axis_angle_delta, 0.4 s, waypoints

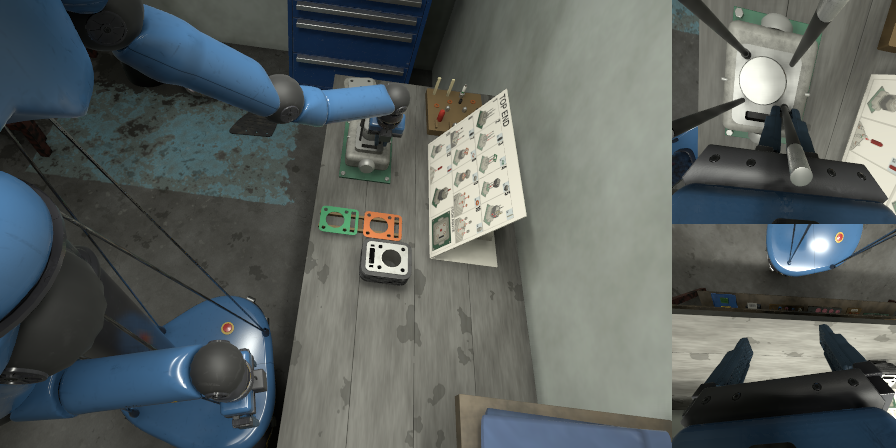R 218 -221 192, 10 0 -99, 0 100 0, 94. L 625 453 101, 6 25 -97, 97 -24 0, 14. Base. Camera 292 -368 1046, 14 50 -86, 99 -14 8

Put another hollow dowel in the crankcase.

right position: -0.1 0.0 0.0
left position: -0.1 0.0 0.2; rotation: -0.02 0.13 -0.99 0.5; gripper: 0.8
base: 0.0 0.0 0.0
